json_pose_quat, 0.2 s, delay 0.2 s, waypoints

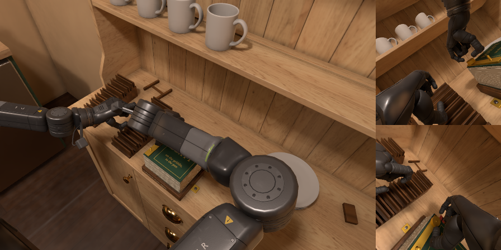R 497 -10 125, 0 0 -100, 99 11 0, 20, tips 16 22 107, 17 71 108, 7 44 74, -10 40 65, -21 39 59. L 506 134 111, 56 -30 -77, -67 37 -64, 20, tips 17 -23 106, 17 -71 108, 6 -43 74, -10 -40 66, -22 -39 60. Base. Camera 120 -296 726, 57 31 -76, 51 -86 3
{"right": {"position": [0.497, -0.010, 0.125], "rotation": [0.001, 0.666, 0.746, 0.000], "gripper": 0.020, "thumb": [0.016, 0.022, 0.107], "index": [0.017, 0.071, 0.108], "middle": [0.007, 0.044, 0.074], "ring": [-0.010, 0.040, 0.065], "little": [-0.021, 0.039, 0.059]}, "left": {"position": [0.506, 0.134, 0.111], "rotation": [0.175, -0.481, 0.808, -0.292], "gripper": 0.020, "thumb": [0.017, -0.023, 0.106], "index": [0.017, -0.071, 0.108], "middle": [0.006, -0.043, 0.074], "ring": [-0.010, -0.040, 0.066], "little": [-0.022, -0.039, 0.060]}, "base": [0.000, 0.000, 0.000]}

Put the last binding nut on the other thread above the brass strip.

{"right": {"position": [0.551, -0.058, 0.141], "rotation": [0.001, 0.667, 0.745, 0.000], "gripper": 0.021, "thumb": [0.016, 0.021, 0.107], "index": [0.016, 0.072, 0.108], "ring": [-0.010, 0.040, 0.066], "little": [-0.021, 0.039, 0.060]}, "left": {"position": [0.505, 0.134, 0.111], "rotation": [0.176, -0.481, 0.808, -0.292], "index": [0.016, -0.071, 0.108], "ring": [-0.010, -0.041, 0.066], "little": [-0.021, -0.039, 0.059]}}
